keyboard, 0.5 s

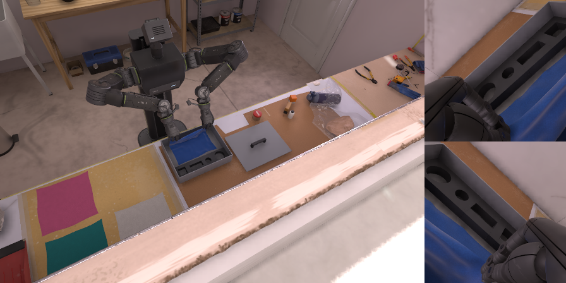R -116 1134 784, 4 100 3, 52 1 -85, 0, tips 13 37 105, 18 41 105, 7 43 108, -10 38 102, -24 40 92. L 35 1134 865, -5 100 -2, -42 0 91, 0, tips 13 -33 105, 18 -38 104, 5 -40 106, -11 -38 102, -24 -40 92. Base. Camera 1248, 6 83 56, 100 -7 0

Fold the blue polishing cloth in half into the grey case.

R> d8 f6 s17 k1 q1 L> d9 f5 s16
